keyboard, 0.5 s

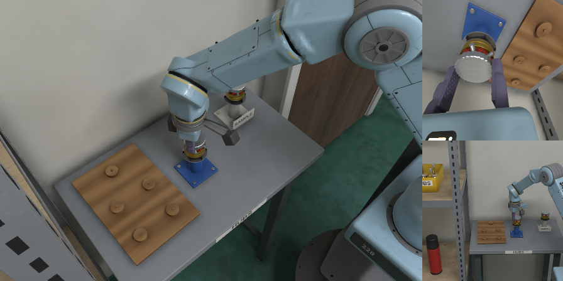R -42 673 482, 0 100 0, -24 0 -97, 48. Camera 805, 0 80 59, 100 0 0

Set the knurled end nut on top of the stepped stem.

> a17 w18 e61 x9
